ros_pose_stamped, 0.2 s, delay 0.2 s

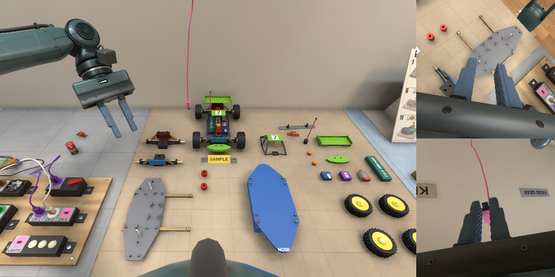R 520 -11 1388, 61 46 -65, -60 80 0, 12. L 465 189 993, -51 -39 -76, -61 79 0, 26. Base. Head 0 43. Camera 112 0 1294, 73 0 -68, 0 -100 0
right_pose: {position: {x: 0.5204, y: -0.0109, z: 1.3878}, orientation: {x: -0.288, y: 0.861, z: 0.132, w: 0.397}}
right_gripper: {position: 0.0119}
left_pose: {position: {x: 0.4651, y: 0.1886, z: 0.9927}, orientation: {x: 0.301, y: -0.889, z: 0.112, w: 0.325}}
left_gripper: {position: 0.0259}
base: {forward: 0.0000, left: 0.0000, turn_left: 0.000}
head: {pan: 0.000, tilt: 0.752}

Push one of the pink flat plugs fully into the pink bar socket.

right_pose: {position: {x: 0.5314, y: 0.0105, z: 1.3879}, orientation: {x: -0.288, y: 0.860, z: 0.131, w: 0.399}}
right_gripper: {position: 0.0000}
left_pose: {position: {x: 0.4649, y: 0.1885, z: 0.9929}, orientation: {x: 0.301, y: -0.889, z: 0.112, w: 0.325}}
